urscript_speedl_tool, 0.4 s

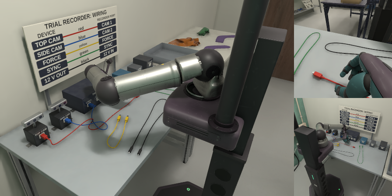R -89 642 1046, 26 81 52, 89 1 -45, 11, tips 15 29 125, 15 65 126, 6 44 74, -10 41 65, -22 39 60. Base. Camera 1502, 2 54 84, 100 -3 0

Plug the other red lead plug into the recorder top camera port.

speedl(in_tool([0.033, 0.014, 0.068, -0.05, 0.00, 0.07]), a=5)
rq_move(228)
set_thumb([0.000, 0.000, 0.000])
set_index([0.000, 0.000, 0.000])
set_middle([0.000, 0.000, 0.000])
set_ring([0.000, 0.000, 0.000])
set_little([0.000, 0.000, 0.000])
set_base([0.000, 0.000, 0.000])
